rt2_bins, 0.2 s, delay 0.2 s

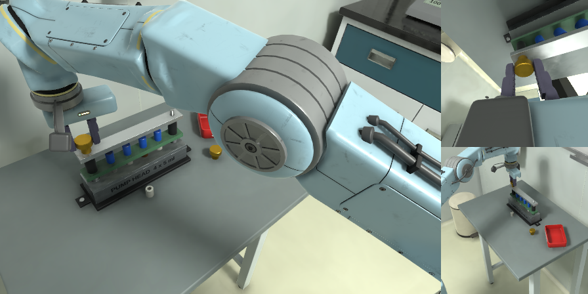R 727 249 150, 0 0 -100, -15 -99 0, 28. Camera 297 335 527, 50 -52 -69, -65 -75 8

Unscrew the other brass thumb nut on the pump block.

0 124 126 128 128 128 212 188
